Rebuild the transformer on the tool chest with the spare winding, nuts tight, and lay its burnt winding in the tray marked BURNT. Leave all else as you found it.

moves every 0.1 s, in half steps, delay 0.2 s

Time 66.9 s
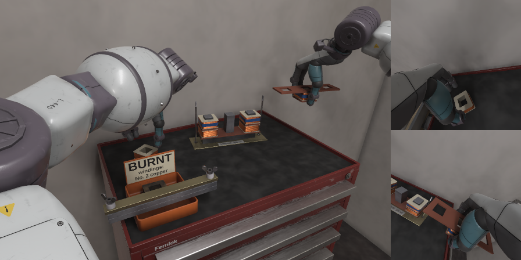C527 R593579460499600503476497597051t521525653i530596655m506597655e680560360 L466603431498600501586502448070t522487653i530397655m506397655e453543305

L500536498
L500526498
L499516498
hold
L500500500
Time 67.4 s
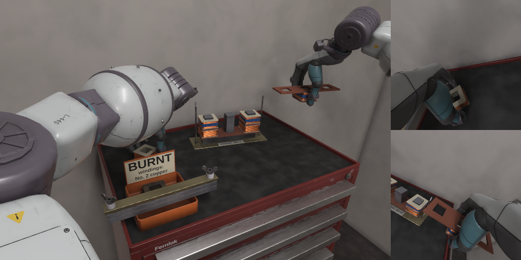C527 R593579460499600503476497597051t521525653i530596655m506597655e680560360 L466611431498600502586502448070t522487653i530397655m506397655e452546306

hold
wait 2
Lt500497500i500503500m500504500
Lt500496500i500505500m500505500
Lt500496500m500505500
Lt500496500i500505500m500505500
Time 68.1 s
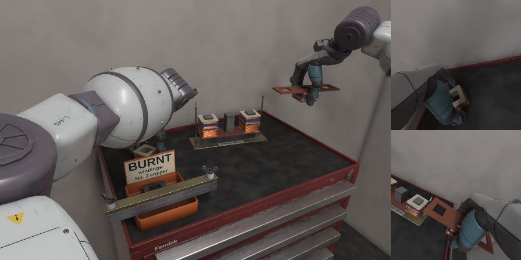C527 R593579460499600503476497597051t521525653i530596655m506597655e680560360 L466611431498600502586502448064t522485653i530400655m506400655e452547306

Lt500496500i500505500m500501500
Lt500496500i500505500m500499500
Lt500496500i500501500
Lt500496500m500499500
Lt500501500
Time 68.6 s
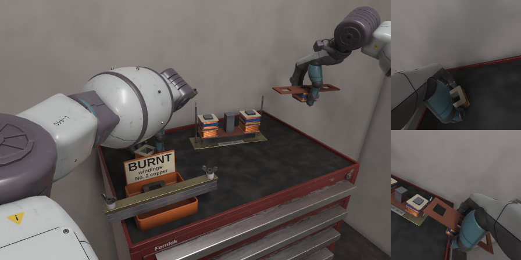C527 R593579460499600503476497597051t521525653i530596655m506597655e680560360 L466611431498600502586502448056t522479653i530404655m506401655e452547306

Lt500494499i500506499m500503499
Lt500487498i500511499m500505499
Lt501480497i500514498m500507499
L500494498
L500484498t502480496i500515497m500506499
L500468500
L500450500
